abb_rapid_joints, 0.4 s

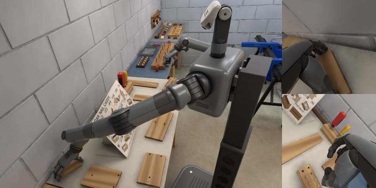R joints -8 65 14 127 81 -72 -13, 471 -336 231, 0 0 -100, 77 64 0, 12, tips 17 27 107, 26 66 109, 6 44 75, -13 41 66. L joints 51 66 -79 48 -123 50 -88, 581 598 9, 5 3 -100, -25 -97 -4, 96, tips 17 25 116, 30 -118 116, 6 -120 117, -19 -119 113. Torso joints 759. Base. Camera -159 823 892, 52 -64 -57, -81 -58 -8
T_ROB_R: MoveAbsJ [-8.3,64.7,13.7,127.4,80.6,-72.2,-12.6], vmax, fine, tool0;
T_ROB_R: g_MoveTo 11.9;
T_ROB_R: Set_thumb [16.9,26.7,107.5];
T_ROB_R: Set_index [25.7,66.1,108.9];
T_ROB_R: Set_middle [5.6,44.1,74.8];
T_ROB_R: Set_ring [-13.1,40.5,66.4];
T_ROB_L: MoveAbsJ [50.9,66.4,-79.2,47.8,-122.8,49.7,-88.2], vmax, fine, tool0;
T_ROB_L: g_MoveTo 96.0;
T_ROB_L: Set_thumb [16.8,25.0,116.0];
T_ROB_L: Set_index [30.5,-118.4,115.7];
T_ROB_L: Set_middle [5.6,-119.8,116.7];
T_ROB_L: Set_ring [-19.3,-119.2,113.3];
Set_torso [759.2];
Set_base [0.0,0.0,0.0];

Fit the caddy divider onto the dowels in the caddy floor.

T_ROB_R: MoveAbsJ [-8.1,64.8,13.5,127.4,80.5,-72.2,-12.5], vmax, fine, tool0;
T_ROB_R: g_MoveTo 12.1;
T_ROB_R: Set_thumb [17.0,25.9,107.5];
T_ROB_R: Set_index [25.8,66.2,108.9];
T_ROB_R: Set_middle [5.6,44.1,74.0];
T_ROB_R: Set_ring [-13.3,40.7,66.2];
T_ROB_L: MoveAbsJ [50.7,65.6,-79.1,46.3,-122.6,49.2,-88.8], vmax, fine, tool0;
T_ROB_L: Set_thumb [16.7,25.8,115.6];
T_ROB_L: Set_index [30.3,-118.0,115.2];
T_ROB_L: Set_middle [5.6,-119.9,116.3];
T_ROB_L: Set_ring [-19.6,-119.7,113.7];
Set_base [0.1,0.0,0.0];
